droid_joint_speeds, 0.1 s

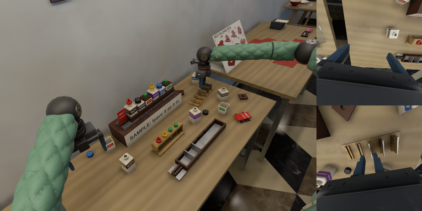R joints 92 42 -95 84 -88 86 -155, 903 -278 93, -1 1 -100, 28 -96 -1, 24. L joints 113 71 -101 104 99 -99 33, 711 510 266, 0 0 -100, 0 -100 0, 110. Torso joints 530. Camera 216 522 807, 64 -42 -64, -60 -79 -9

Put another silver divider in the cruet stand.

[-0.02, 0.00, -0.04, -0.02, 0.00, -0.06, -0.02, 0.78, 0.01, 0.00, 0.01, -0.01, 0.01, -0.01, 0.00, 0.00, -0.011]
